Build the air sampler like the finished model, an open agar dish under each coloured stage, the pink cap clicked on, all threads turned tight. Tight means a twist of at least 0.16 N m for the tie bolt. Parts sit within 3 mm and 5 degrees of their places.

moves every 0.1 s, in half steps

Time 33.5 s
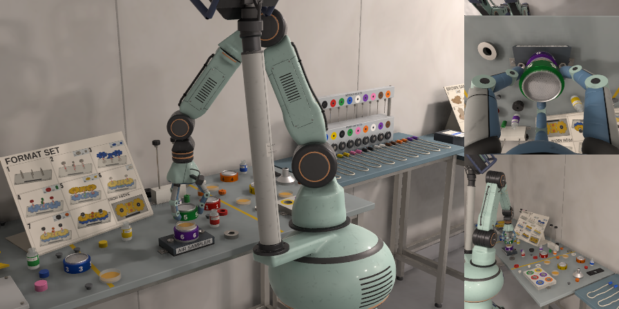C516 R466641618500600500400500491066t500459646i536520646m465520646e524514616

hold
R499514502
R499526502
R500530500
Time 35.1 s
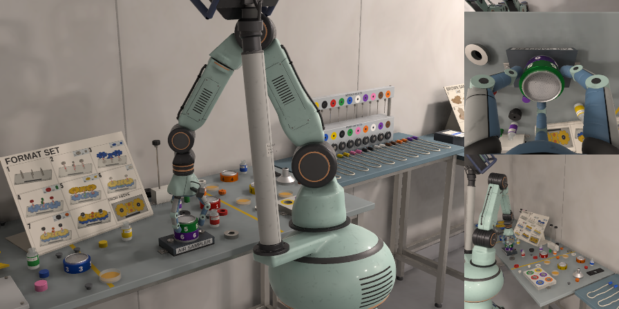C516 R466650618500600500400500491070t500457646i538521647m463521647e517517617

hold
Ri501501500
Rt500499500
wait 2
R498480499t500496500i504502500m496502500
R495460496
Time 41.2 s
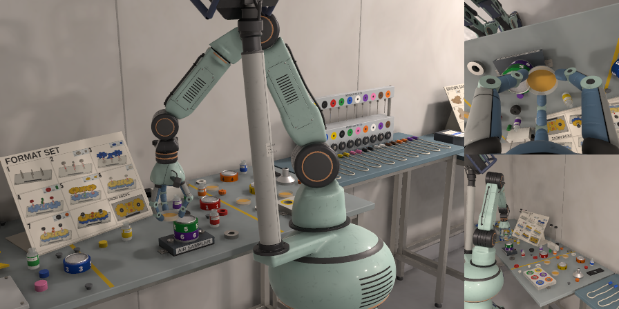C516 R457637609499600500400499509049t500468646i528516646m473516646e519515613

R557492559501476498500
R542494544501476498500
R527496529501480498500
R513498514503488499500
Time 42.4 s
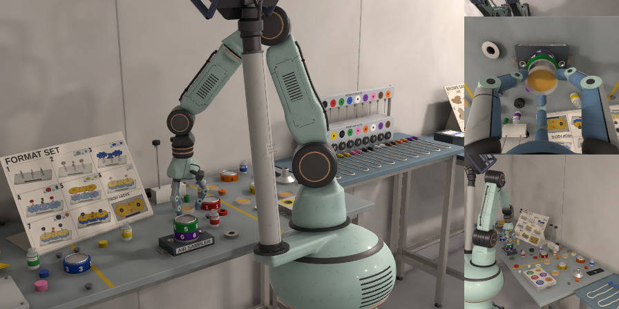C516 R466638618500600500400500491049t500468646i528516646m473516646e527513616

R498528499
R500522500
R502518501
R500514500
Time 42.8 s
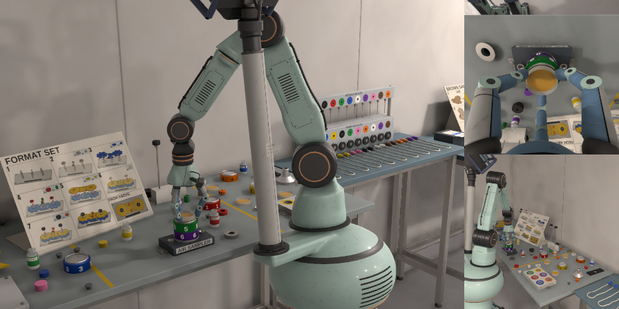C516 R466643618500600500400500491049t500468646i528516646m473516646e523514616

R500510500
R500508500
hold
Ri489495497
hold
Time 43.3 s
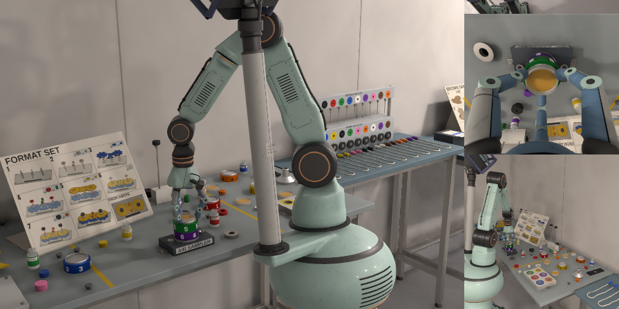C516 R466644618500600501400500491049t500467646i528516646m473516646e521515616

hold
Rt500504499i495497499m505497499
Rt500499500i500499500m501500500
R500502500t500498500i502501500m498501500
Rt500497500i503502500m497502500
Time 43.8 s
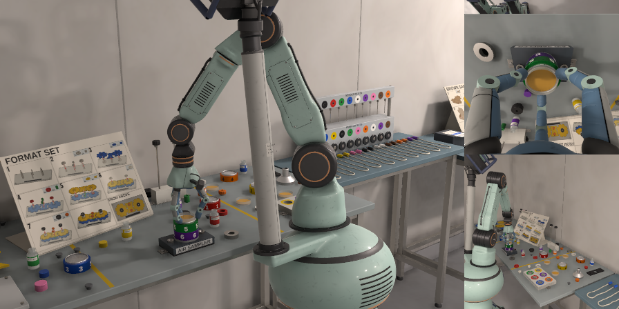C516 R466644618500600500400500491052t500465647i530517646m471517646e521515616

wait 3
Rt500499500m499501500
hold
Rm499501500
hold
R501490507t500488500i511506500m489506500
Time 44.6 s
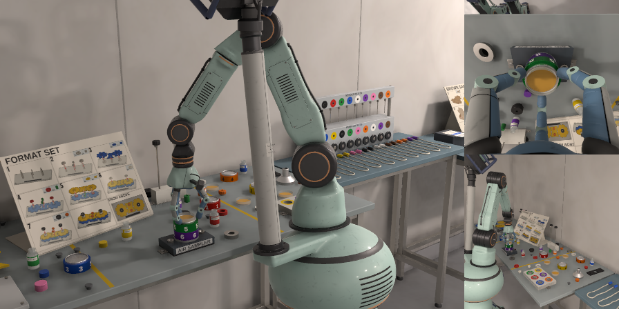C516 R466644618500600500400500491058t500463647i532518646m469519646e521515616

R504472517t500485500i513508500m486507500
R508466536
R512472559
R515484581
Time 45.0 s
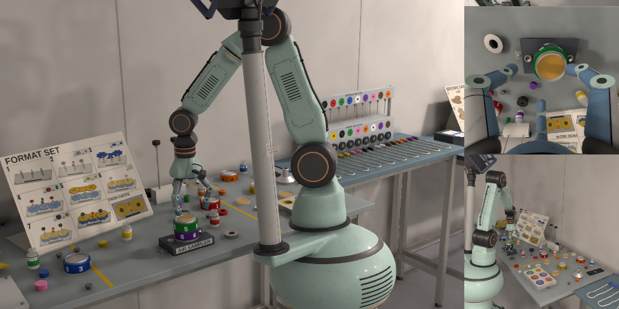C516 R467638626500600500400500491086t500449647i544525646m456525646e527513618

R518492595500500500500
R520500600
R522506605
R520508605
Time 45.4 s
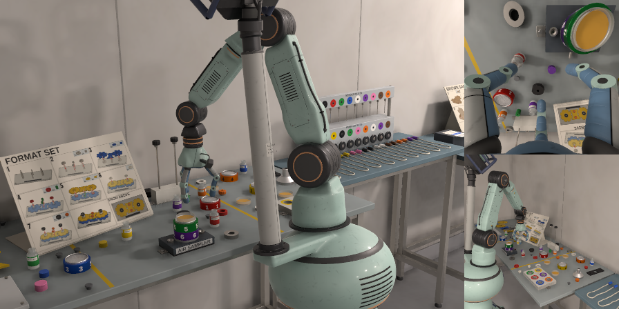C516 R472638648500600499400500491088t500448647i545526646m455526646e528514623

R520508605
R520510605
R520510605502500501500
R521510603
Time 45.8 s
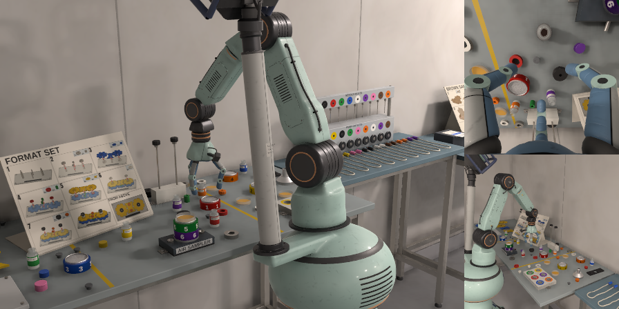C516 R476639670500600499400500491088t500448647i545526646m455526646e525517631

R522510605
R520510605
R520510605
R521510603
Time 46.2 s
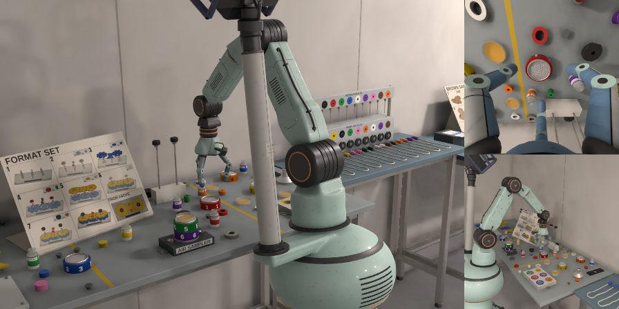C516 R481641693500600499400500491088t500448647i545526646m455526646e523523642

R521508603
R519508602
R520510605
R519510602
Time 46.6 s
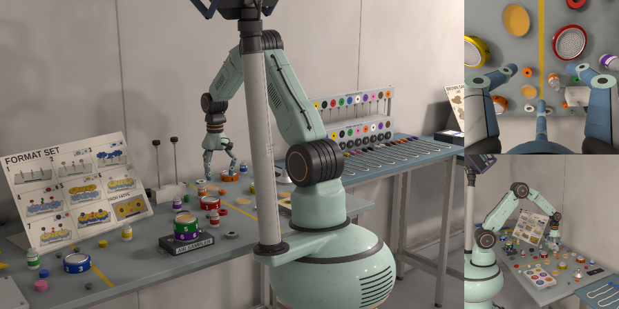C516 R486643716500600499400500491088t500448647i545526646m455526646e522531655

R520510600
R521510603
R521510603502498501500
R519514602
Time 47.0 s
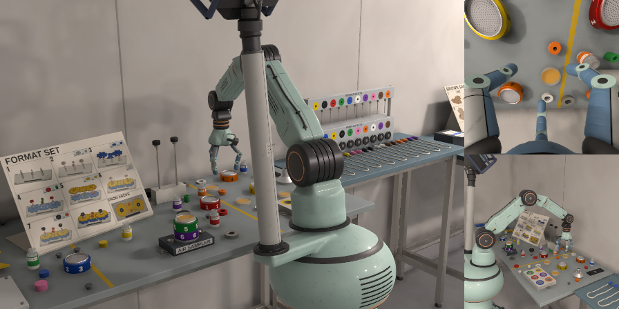C516 R490645738500600499400500491088t500448647i545526646m455526646e522543668

R520522600
R520530596
R517536588
R513532571
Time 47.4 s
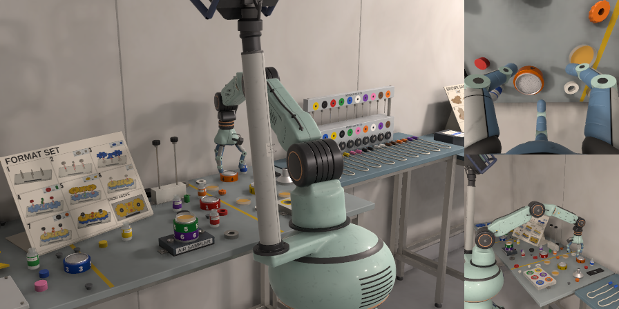C516 R495651759500600499400500490088t500448647i545526646m455526646e523563682

R508524547
R506514527
R503508514
hold
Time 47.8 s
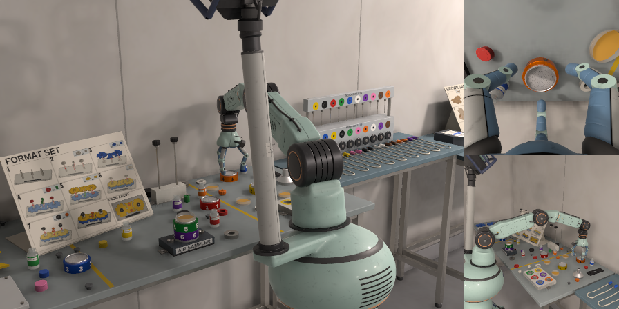C516 R496655766500600499400500491088t500448647i545526646m455526646e524574686

R499502502
hold
hold
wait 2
R499516502
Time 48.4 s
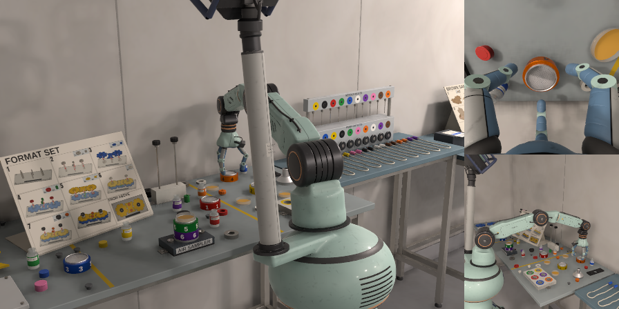C516 R496655767500600500400500491088t500448647i545526646m455526646e524574686

R499532506t500506500i495497500m506497500
R500536504t500512500i489494500m511494500
R499532502t500512500i489494500m511494500
R500518500t500502500i497498500m503499500
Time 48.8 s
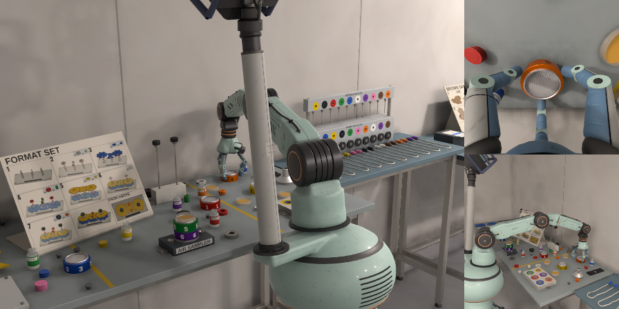C516 R496662767500600500400500491069t500458647i537521646m463521646e523579688

Rt500506499i492495499m509495499
R500502500t500512497i484491496m516491496
Rt500516496i480489494m520488494
hold
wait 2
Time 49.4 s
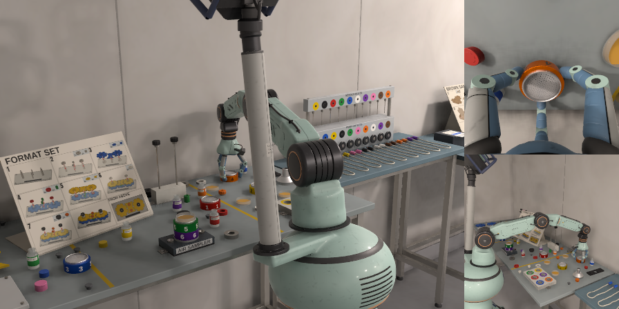C516 R496663767500600500400500491066t500459646i535520646m464520646e523579688

R500478500
R501454498
R498438490
R494434478
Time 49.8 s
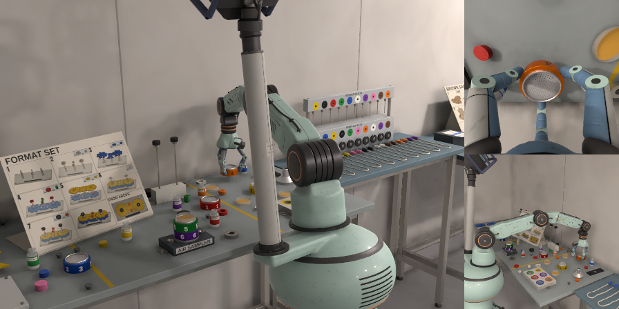C516 R496655767500600500400500491066t500459646i535520646m464520646e524574686

R490446452
R487462429
R483472412
R481478403
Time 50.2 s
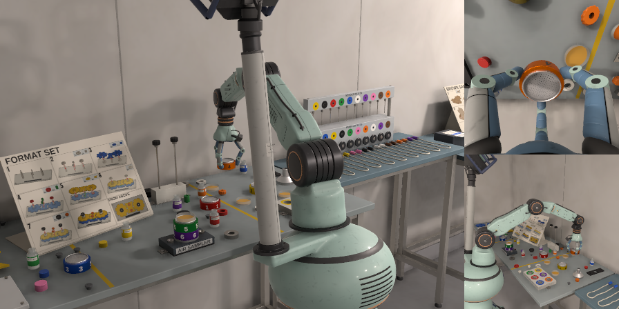C516 R493646752500600500400500490066t500459646i535520646m464520646e523553676

R480484400
R479488397
R479490397
R481490398
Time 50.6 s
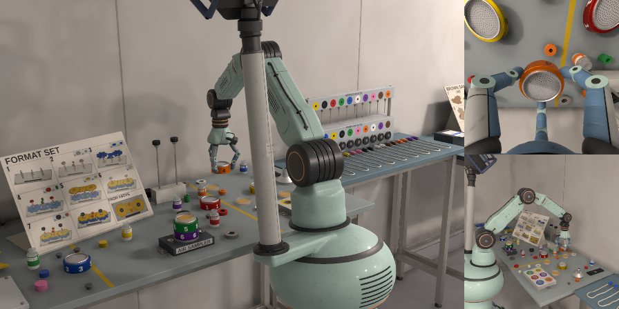C516 R488643730500600501400500490066t500459646i535520646m464520646e522537662

R479492397
R479492397
R478492399
R478490399
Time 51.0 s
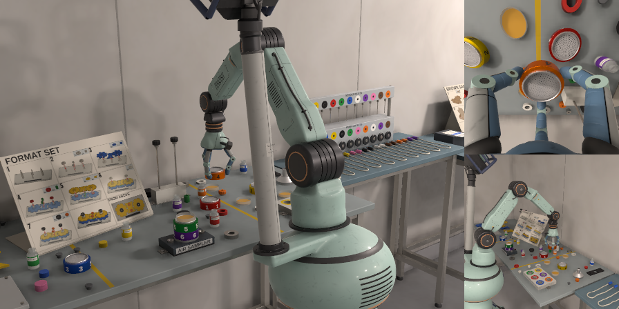C516 R484641708500600501400500490066t500459646i535520646m464520646e523527649

R479490397
R481490398
R481492398
R480492400
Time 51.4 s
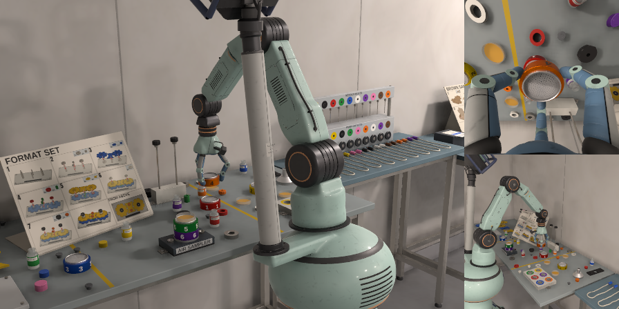C516 R479639685500600501400500490066t500459646i535520646m464520646e524520637

R478490399
R478490399498502499500
R479492397
R479492397
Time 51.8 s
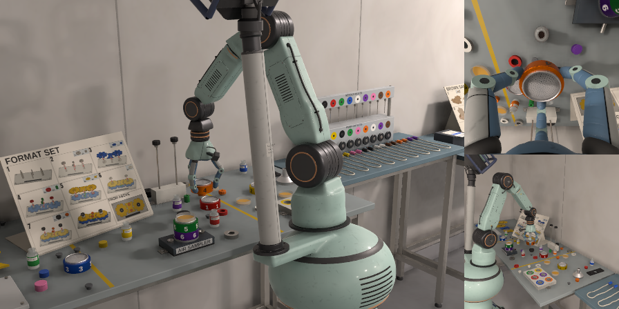C516 R475637663500600501400500491066t500459646i535520646m464520646e527515627

R479492397
R479490397
R479492397
R478492399
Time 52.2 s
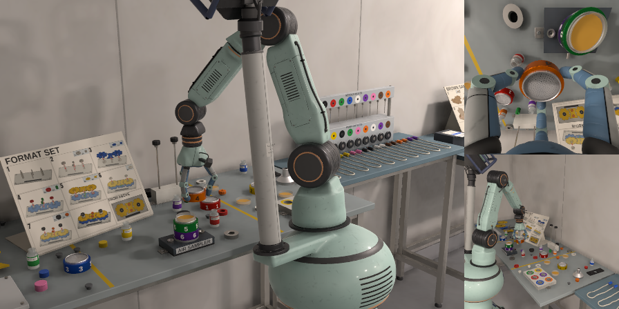C516 R470636640500600501400500491066t500459646i535520646m464520646e529513620

R479494402
R481494411
R485496435
R490498459
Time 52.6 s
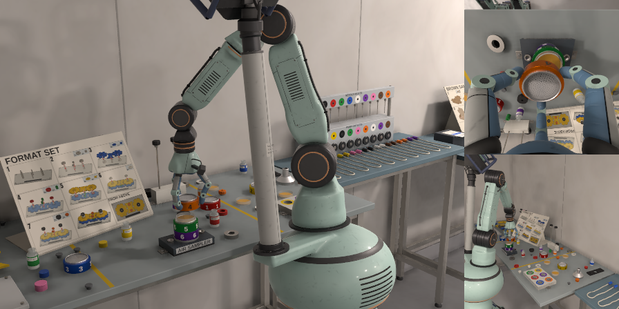C516 R466635622500600501400500491066t500459646i535520646m464520646e529512616

R493498480
R498498490
hold
hold
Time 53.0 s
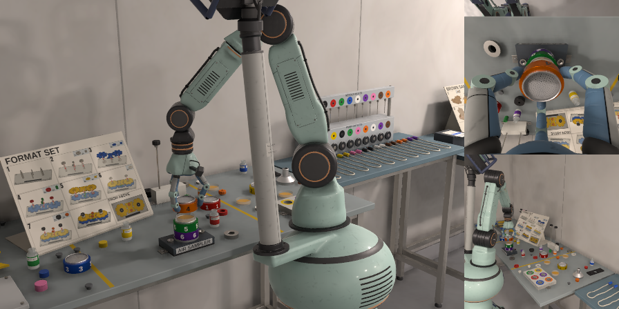C516 R466635619500600500400500491066t500459646i535520646m464520646e529512615

hold
hold
hold
R500512500
R500526500
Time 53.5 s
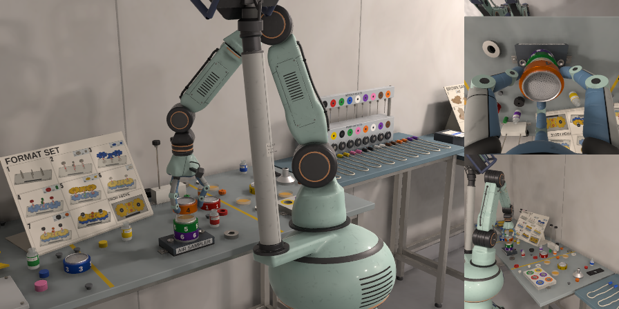C516 R466636619500600500400500491066t500459646i535520646m464520646e528512615

R498530499
R500528500
R500522500m518488495
R500516500
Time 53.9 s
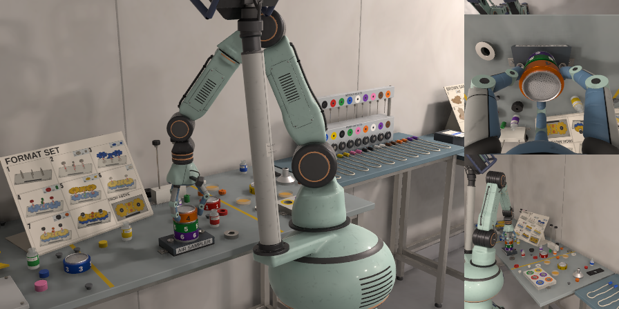C516 R465642618500600500400500491066t500459646i535520646m464520646e523514616

R500512500
R502510501
hold
hold
R500502500
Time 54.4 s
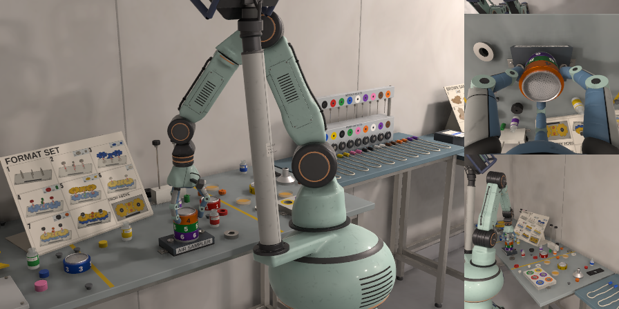C516 R466643618500600500400500491066t500459646i535520646m464520646e522515616

hold
hold
R500500500
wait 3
Rt500509498i489493497m512493497
Rt500501500i498499500m502499500
Rt500498500i501501500m499501500
Rt500497500i503502500m497502500
Rm498501500
hold
Rt500499500
Ri501500500m500501500
hold
hold
R502480501t500496500i504502500m496503500
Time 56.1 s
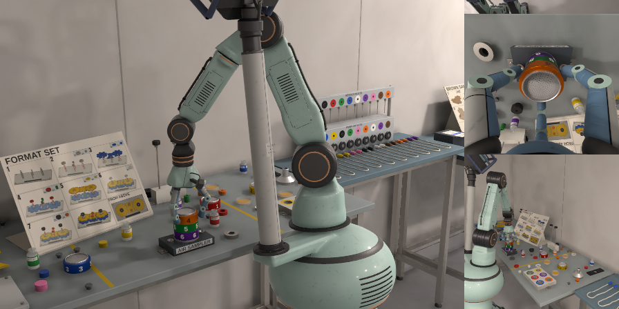C516 R466643618500600500400500491074t500455646i539522646m461522646e522515616

R502460505
R510454517
R517460531t500505500i496498500m504498500
R528476556t500505500i494497500m506496500
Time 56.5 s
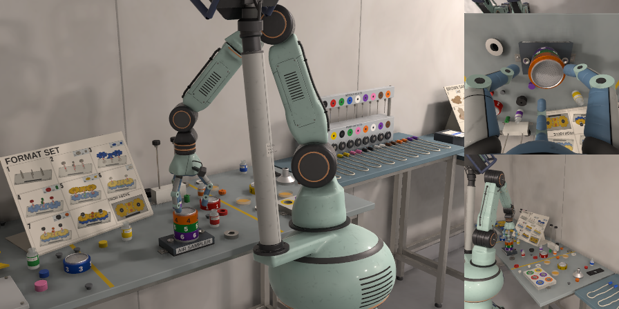C516 R468635622500600500400500491080t500453646i541524646m458524646e530512616

R540490580i496498500m504498500
R546500591t500505500i494497500m506497500
R548504592t500511499i487493498m512493498
R546512591t500500501i501500500m499500500
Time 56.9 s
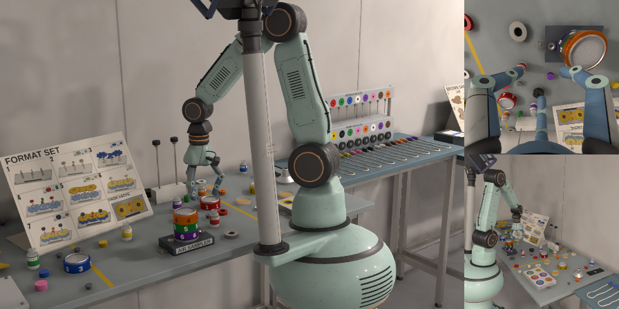C516 R477634641500600499400500491061t500461646i533519646m467519646e536511618

R545520593t500496501m496502501
R547526594i507504501
R548528592t500498500
R548528592
